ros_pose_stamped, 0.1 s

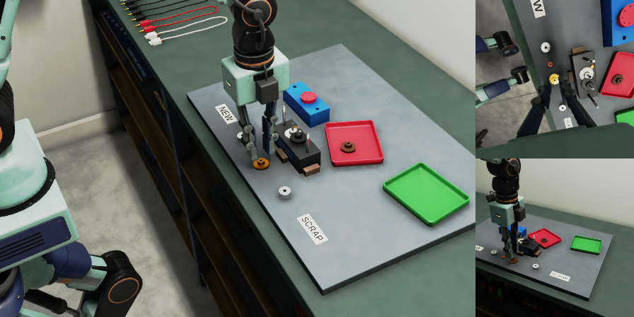R 447 -93 65, 0 0 -100, 100 -5 0, 21. Base. Camera 78 -808 761, 31 68 -67, 88 -47 -7
pose: {position: {x: 0.4466, y: -0.0933, z: 0.0649}, orientation: {x: -0.723, y: -0.691, z: -0.001, w: 0.000}}
gripper: {position: 0.0208}
base: {forward: 0.0000, left: 0.0000, turn_left: 0.000}

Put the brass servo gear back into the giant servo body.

pose: {position: {x: 0.4466, y: -0.0934, z: 0.0624}, orientation: {x: -0.723, y: -0.691, z: -0.002, w: 0.000}}
